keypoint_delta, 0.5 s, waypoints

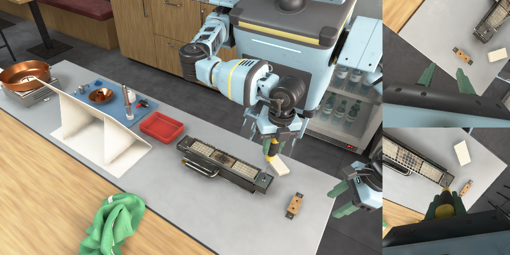R 236 601 566, 1 100 1, 99 -1 14, 29. L 383 650 410, -37 93 6, 15 -1 99, 51. Base. Camera 802, -1 67 74, 100 1 0

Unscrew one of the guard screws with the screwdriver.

R501500502537499524461499476 L500500500 B500500500
